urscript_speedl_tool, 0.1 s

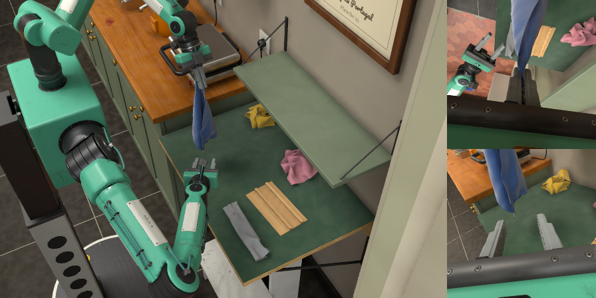R -128 1280 1159, 9 27 96, 100 1 -10, 47. L -126 1074 1323, 23 88 -41, 85 2 52, 2. Base. Camera 1504, -4 72 69, 100 5 0

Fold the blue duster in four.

speedl(in_tool([0.026, -0.065, 0.012, -0.32, 0.00, 0.10]), a=5) # right
rq_move(147) # right
speedl(in_tool([-0.003, 0.011, -0.003, -0.18, 0.06, -0.25]), a=5) # left
rq_move(255) # left
set_base([0.000, 0.000, 0.00])
